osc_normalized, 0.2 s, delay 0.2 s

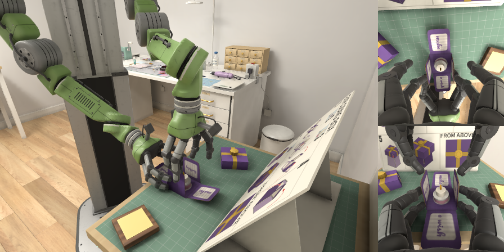R 468 169 830, 80 49 -34, 52 -85 0, 67, tips 18 -42 147, 18 41 146, -18 42 147, -18 -42 147. L 507 190 886, 0 0 -100, 42 -91 0, 108, tips 18 60 147, 18 -64 147, -18 -37 147, -18 37 147. Base. Camera 939 19 1225, -83 34 -45, 38 93 -1

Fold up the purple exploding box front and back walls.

[-0.002, 0.001, 0.001, 0.000, 0.000, 0.000, -0.05, 0.000, 0.000, 0.000, 0.000, 0.000, 0.000, 0.000, 0.000, 0.000, 0.000, 0.000, 0.000, -0.006, 0.008, -0.015, -0.075, -0.042, 0.000, -0.72, 0.000, 0.000, 0.000, 0.000, 0.000, 0.000, 0.000, 0.000, 0.000, 0.000, 0.000, 0.000, 0.000, 0.000, 0.000]
